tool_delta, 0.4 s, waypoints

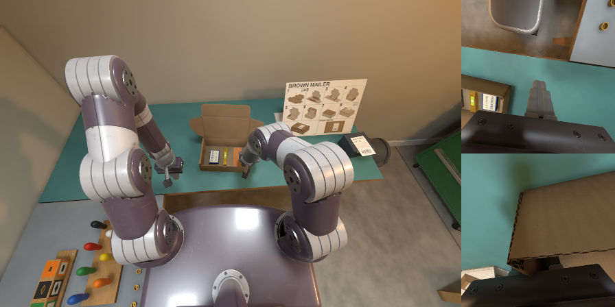R 99 840 471, 10 87 48, -99 7 8, 18. L -232 712 309, 0 100 0, -100 0 -3, 0. Base. Head -2 60. Camera 1625, 0 86 51, 100 0 0

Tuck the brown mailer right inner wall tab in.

R500497503507498500498 L498500501500500500500 E500499
